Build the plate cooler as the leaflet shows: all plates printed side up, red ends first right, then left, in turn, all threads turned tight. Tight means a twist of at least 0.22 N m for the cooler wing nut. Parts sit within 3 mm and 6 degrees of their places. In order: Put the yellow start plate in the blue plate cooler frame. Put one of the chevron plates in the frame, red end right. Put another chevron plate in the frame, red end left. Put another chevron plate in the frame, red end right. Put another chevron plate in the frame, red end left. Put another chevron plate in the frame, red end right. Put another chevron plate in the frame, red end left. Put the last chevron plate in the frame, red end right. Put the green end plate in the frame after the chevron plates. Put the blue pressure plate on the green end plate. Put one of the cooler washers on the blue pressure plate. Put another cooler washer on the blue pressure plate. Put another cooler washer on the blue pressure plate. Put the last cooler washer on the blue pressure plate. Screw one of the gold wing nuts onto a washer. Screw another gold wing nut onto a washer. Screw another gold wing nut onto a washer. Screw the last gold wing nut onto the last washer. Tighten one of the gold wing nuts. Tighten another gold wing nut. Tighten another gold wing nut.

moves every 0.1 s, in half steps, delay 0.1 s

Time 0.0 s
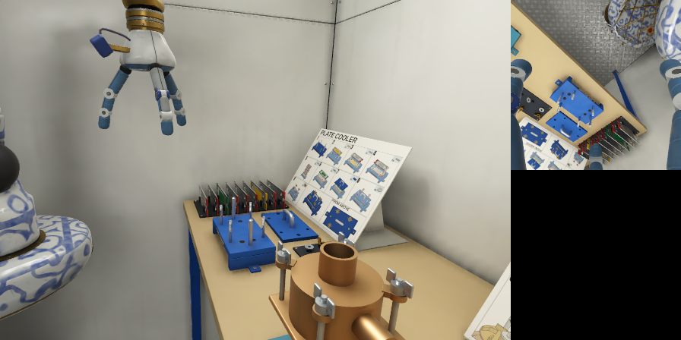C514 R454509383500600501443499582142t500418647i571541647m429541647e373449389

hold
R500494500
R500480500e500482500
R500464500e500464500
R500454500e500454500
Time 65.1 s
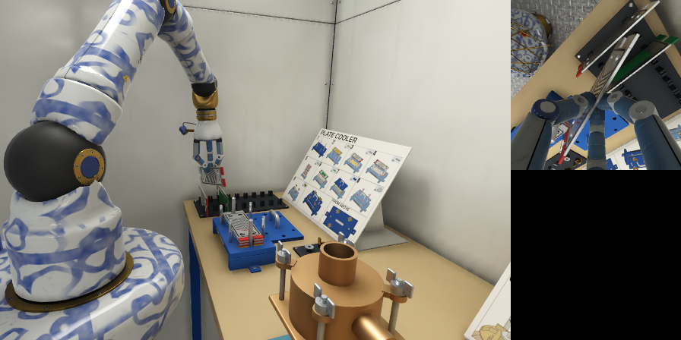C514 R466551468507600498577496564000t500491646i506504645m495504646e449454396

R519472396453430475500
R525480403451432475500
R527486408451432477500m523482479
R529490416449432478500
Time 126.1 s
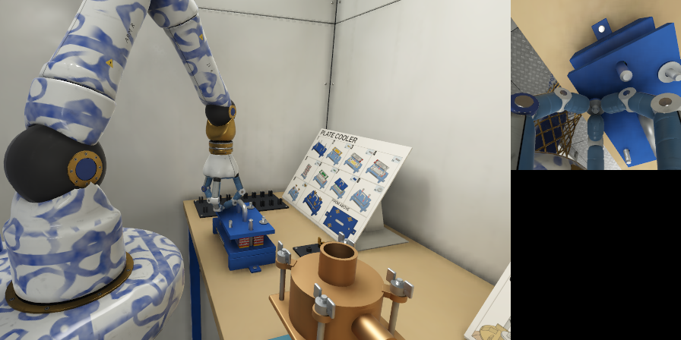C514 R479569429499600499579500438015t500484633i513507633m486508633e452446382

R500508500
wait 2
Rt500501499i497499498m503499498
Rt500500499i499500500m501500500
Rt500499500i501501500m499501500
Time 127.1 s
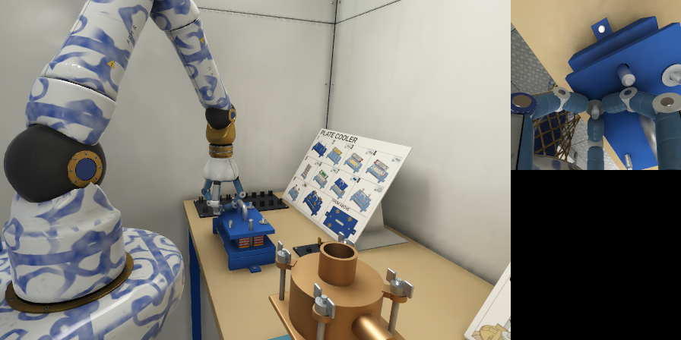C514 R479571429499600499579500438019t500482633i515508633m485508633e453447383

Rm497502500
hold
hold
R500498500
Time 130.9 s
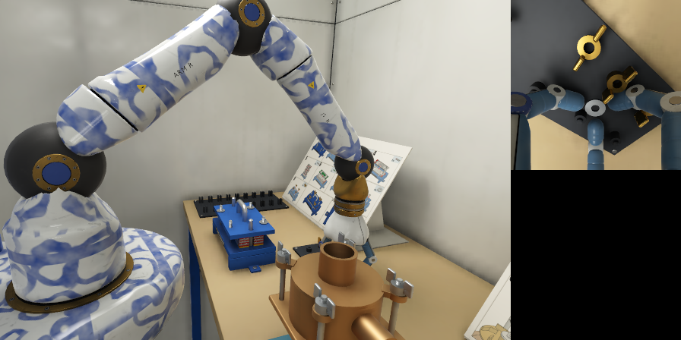C514 R548590390500600500548501412028t500478632i519511633m481511633e494468377

Rt500506500i495498500m504498500
Rm504497500
Rt500504500i496497500m504497500
Rt500503500i496497500m504497500
Rt500503500i496497500m505498500
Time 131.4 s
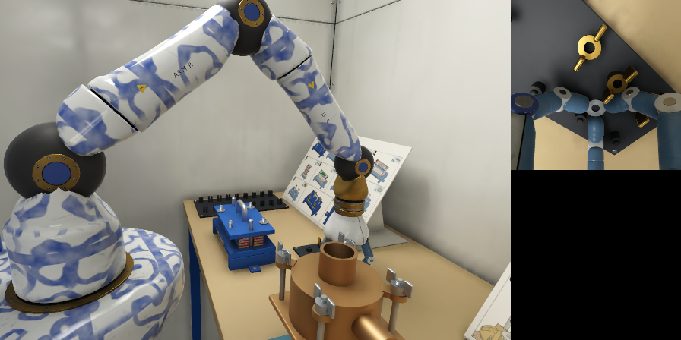C514 R548590390500600500548501412018t500484632i515509633m485508633e494468377

Rt500499500i499500500m501500500
R500502500t500501498i497498497m503498497
R500502500t500503497i495497496m505497496
R498496501t500503498
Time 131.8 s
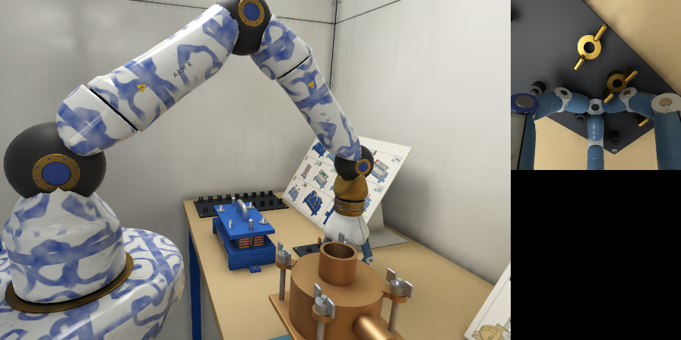C514 R548590390500600500548501412015t500484633i514508633m486508633e494468377

R496484501m505498497
R487452504500498500500
R473424506498496501500
R447420512498494501500t500503499i494497497
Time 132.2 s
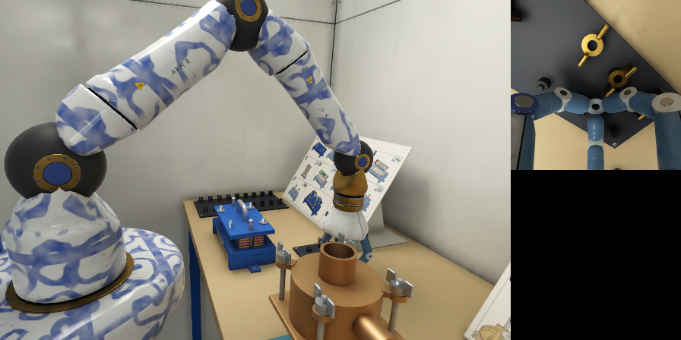C514 R547586390500600501549501413013t500485632i514507633m489507631e491465376

R429434519500492500500m502499500
R411444525501490502500t500500502i501501503m499500503
R398448529499488502500t500503502i498499503m501499503
R392452530498486501500i498499502m502499502
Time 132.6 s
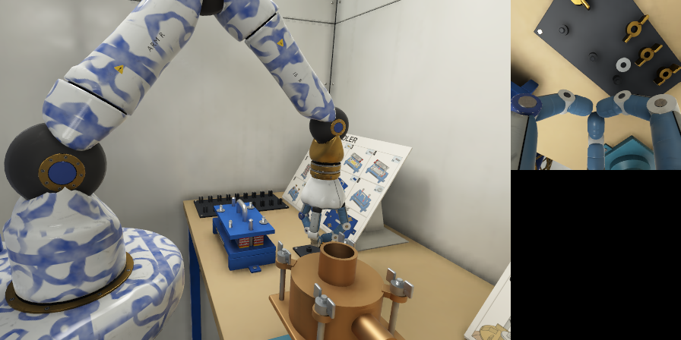C514 R533571394500600501553500415006t500487631i509505631m491505631e477452374

R394458528500486500500t500505500i496498500m504498500
R430476517t500505500i495497500m505497500
R475492506t500505500i496498500
R499500502499500504500t500502499i497499498m502499498
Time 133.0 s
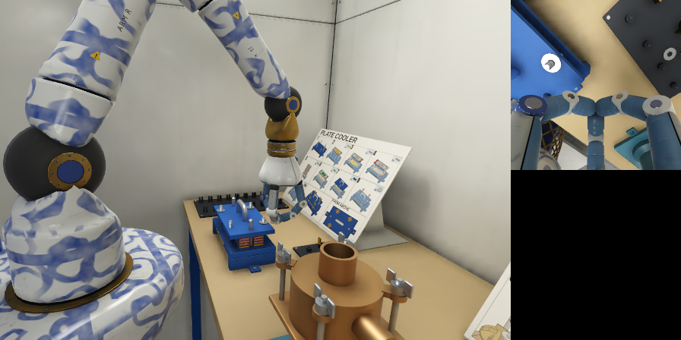C514 R513563399501600501560500420000t500492633i507504633m493504633e461444370

Rt500504497i495497496m505497496
hold
R504502499500498500500t500503498
R514506498500494500500t500497499i502501498m499501498
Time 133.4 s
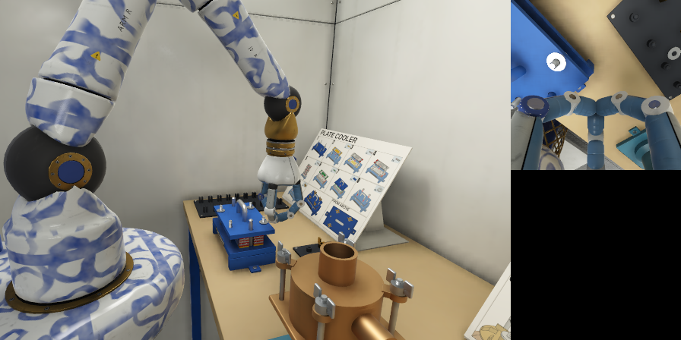C514 R513563399499600500560501420000t500492633i506504634m493504634e462444370

R528514496500490500500t500488500i511506499m490506499
R552528491500480500500t500483499i515509499m485509499
R576540488500472500500t500486500
R595548484499464498500i508505500
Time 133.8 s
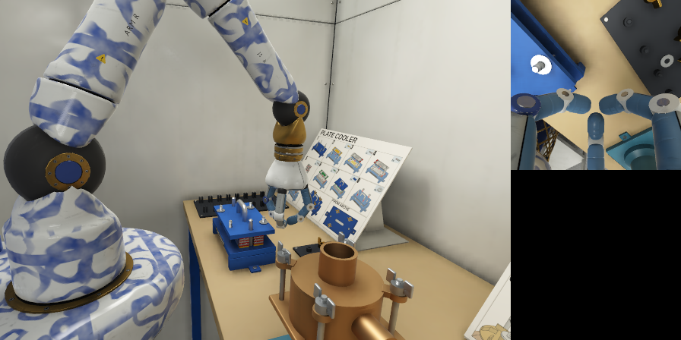C514 R519566398499600500567501426017t500482633i514508632m486508632e467447372

R602552484499460498500
R595550484501462498500
R579546487502470499500
R553540490501480498500
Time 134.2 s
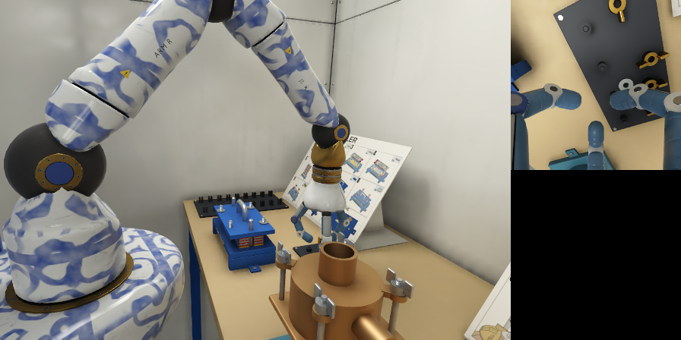C514 R539577395499600500584501446034t500475633i522513632m478513632e484458374

R532536495501488498500
R514520498501494498500
hold
hold
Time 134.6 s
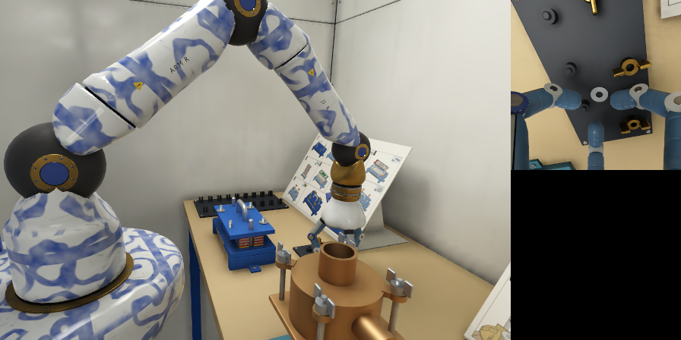C514 R547584393499600500590501455035t500475633i522513632m478513632e492465374

hold
hold
R500506500
R500516500
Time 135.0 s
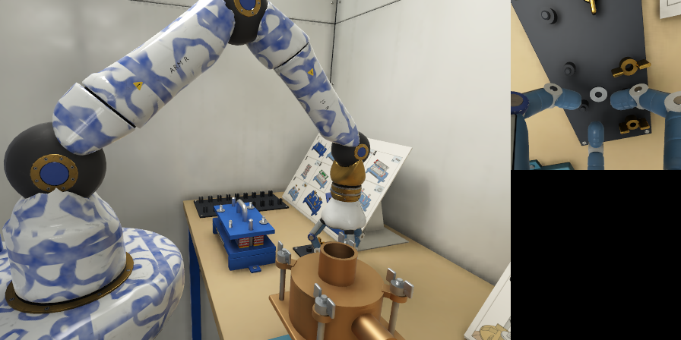C514 R547584393500600500590501456035t500475633i522513632m478513632e492465374

R500524500
R500526500
R500522500
R500514500
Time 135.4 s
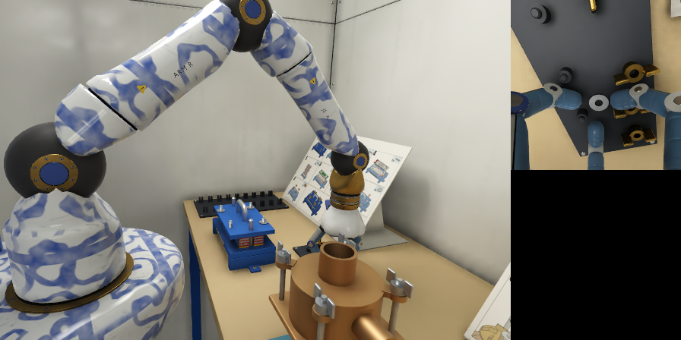C514 R547589393499600500590501455035t500475633i522513632m478513632e494467375

R500506500
R500502500
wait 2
Rt500506500i496498500m504498500
hold
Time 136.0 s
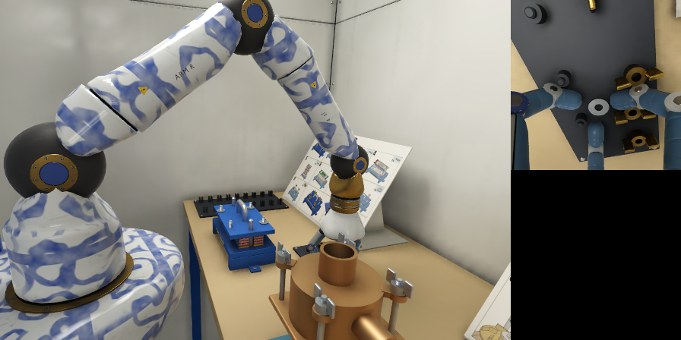C514 R547590393500600500590501455034t500475633i522513632m478513632e494468375

Rt500506500i496498500m504498500
Ri496498500m504497500
Rt500503500i496498500m504497500
Ri496497500m504497500
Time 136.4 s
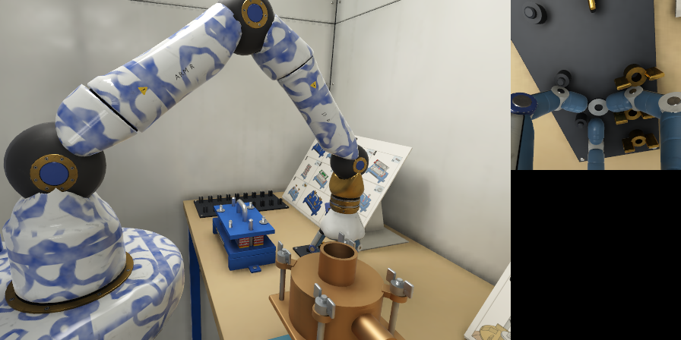C514 R547590393500600500590501455023t500482633i517510632m483510632e494468375

Rt500503500i496497500m504498500
Rt500504500i496497500m504498500
Rt500504500i496498500m504498500
Rt500500499i498499499m502499499
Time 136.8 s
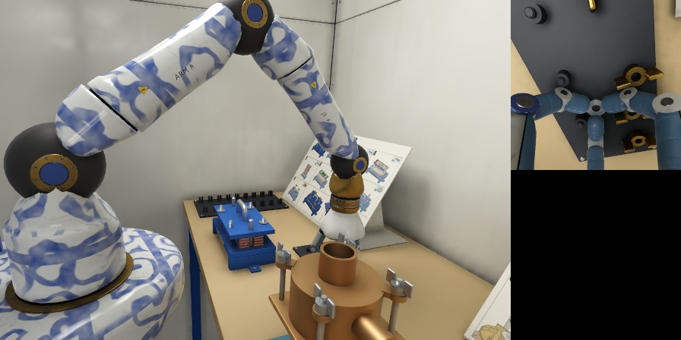C514 R547590393500600500590500455015t500484633i514508633m486508633e494468375

Rt500502497i495497496m505497496
hold
R500496500
R498488501i495498497
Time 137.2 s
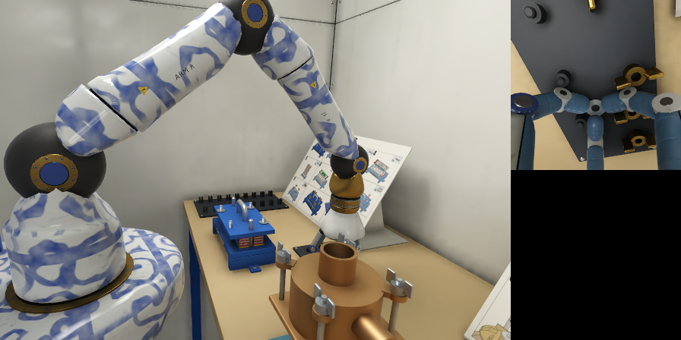C514 R547590393500600500590500455015t500484632i514507633m486507633e494468375

R488462502
R472426504500502500500
R447410512500504500500
R420422518498506501500
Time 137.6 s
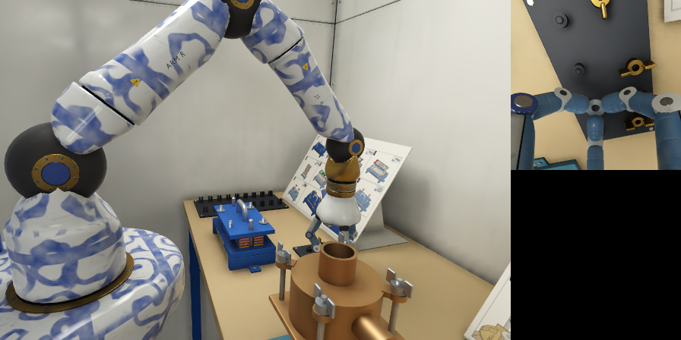C514 R543579394500600501589500455015t500484632i514507633m486507633e489462374

R400436522499508502500
R386444524499510502500
R378450524499510502500
R374456525499510502500
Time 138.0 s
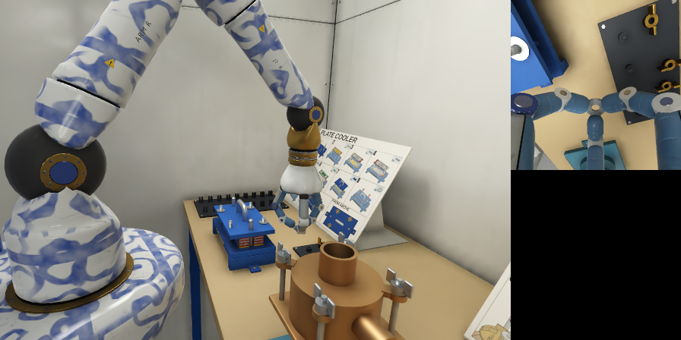C514 R522566399500600500586500449015t500484632i514507633m486507633e471449372

R376466525501512502500
R378476526501512502500
R394492522499508502500
R419510516499506502500
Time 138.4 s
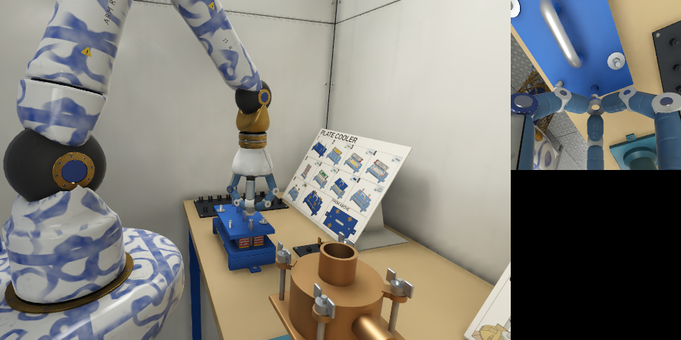C514 R496559404500600500582500443015t500484632i514507633m486507632e454440366

R451522511
R476522505501502502500
R492514502
R498506501
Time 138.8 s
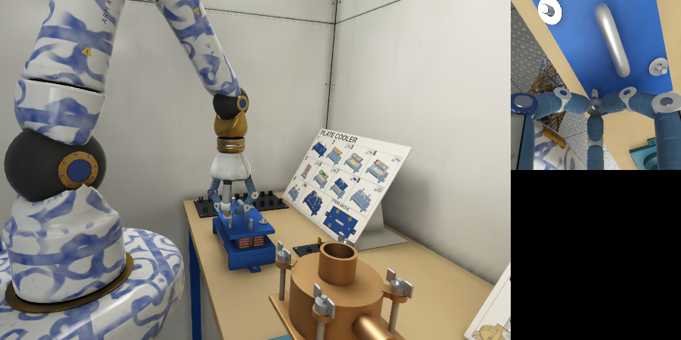C514 R487563406500600500581500441015t500484632i514507633m486507632e450439366

hold
hold
R500502500
R500504500
R500508500
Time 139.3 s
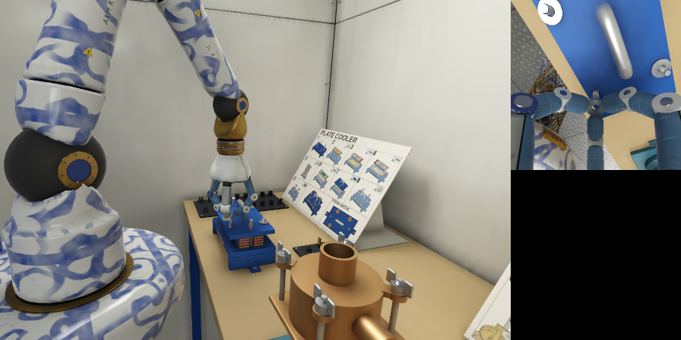C514 R487564406500600500581500441015t500484632i514507633m486507632e451440367

R500510500
R500512500
R500512500
R500516500
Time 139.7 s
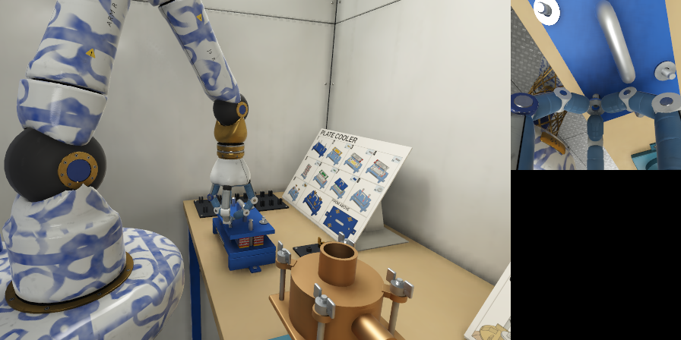C514 R487566406499600500581500441015t500484632i514507633m486507632e452440368

R499518498
R499516498
R500512500
R500508500
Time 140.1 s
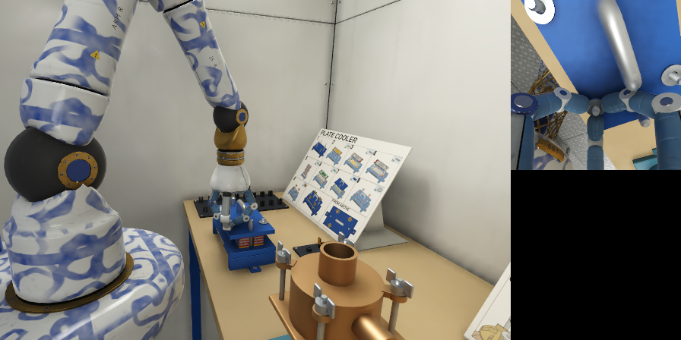C514 R487570406499600500581500441015t500484632i514507633m486507632e453441371

hold
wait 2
Rt500501499i497499498m502499498
Rt500501500i499500500m501500500
Rt500499500i501501500m499501500
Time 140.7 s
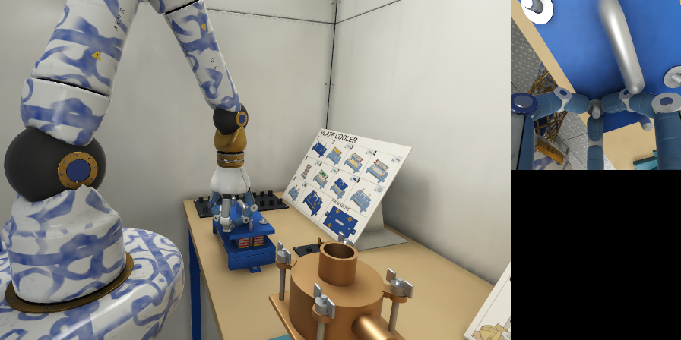C514 R487571406500600500581500441015t500484632i514507633m486507632e454442371

Rt500498500i502501500m498501500
Rt500497500i503501500m497501500
Rt500494500i506503500m494503500
Ri505503500m495503500
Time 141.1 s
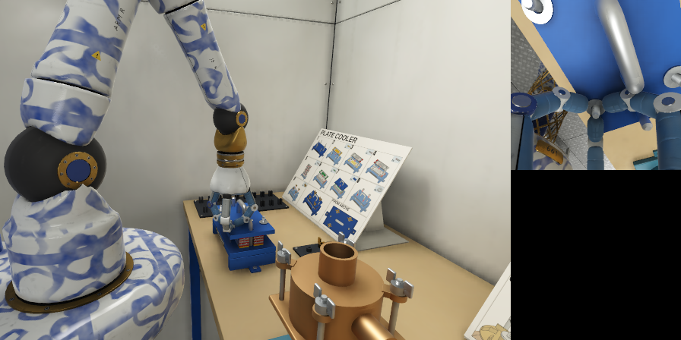C514 R487571406500600500581500441019t500482632i515508633m485508632e454442371

Ri503503500
hold
hold
R500494500m500501500
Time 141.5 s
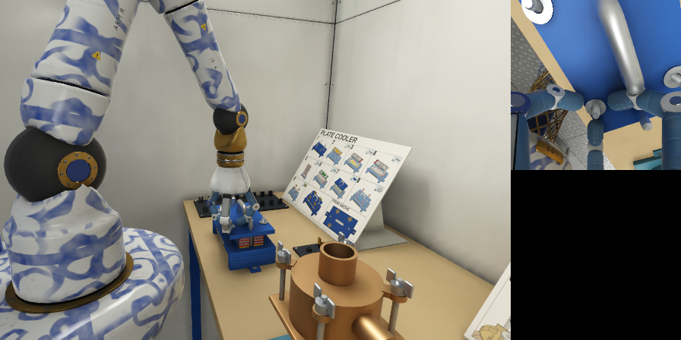C514 R487571406500600500581500441029t500477632i520511633m480511632e454442371

R500484500
R500468500
R500450500
R500438500
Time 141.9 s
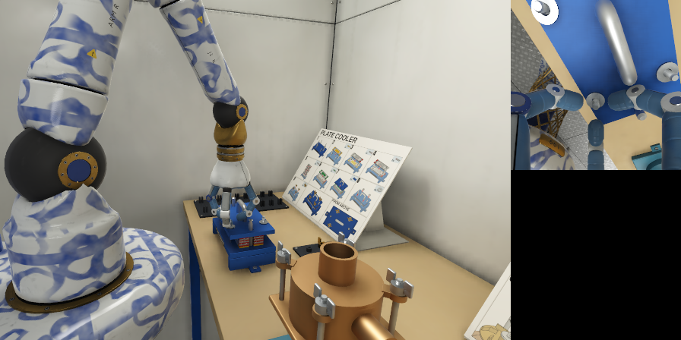C514 R487566406500600500581500441030t500477632i520511633m480512632e452441369

R500436500
R500444500
R500460500
R500478500
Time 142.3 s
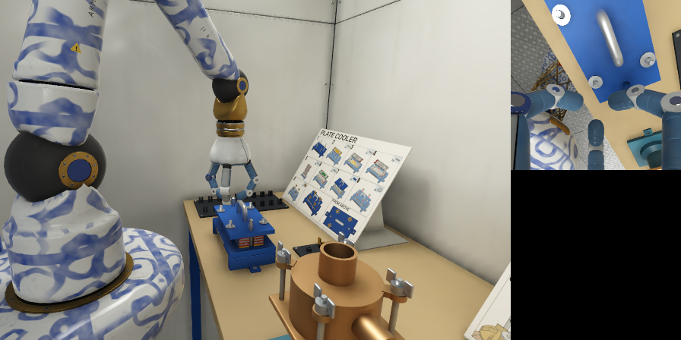C514 R487553406500600500581500441030t500477632i520511633m480512633e446437360

hold
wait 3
Rt500500501
Rt500493506i506504506m494503506
Rt500476514i522513514m478512514
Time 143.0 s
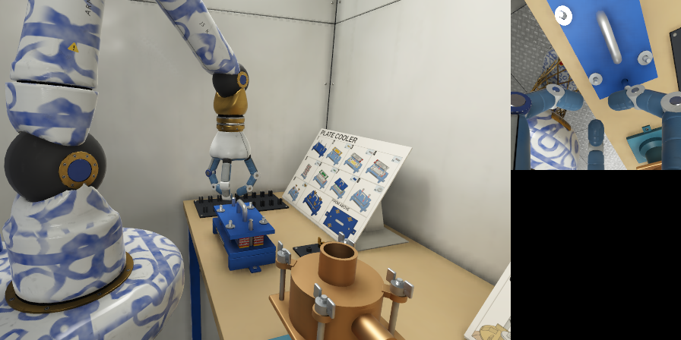C514 R487552406499600500581501441030t500477633i520511633m480512633e445437359

Rt500458515i537521515m463521515
Rt500453508i543525508m457525508
Rt500465501i529517501m471517501
Rt500481497i517510497m483510497
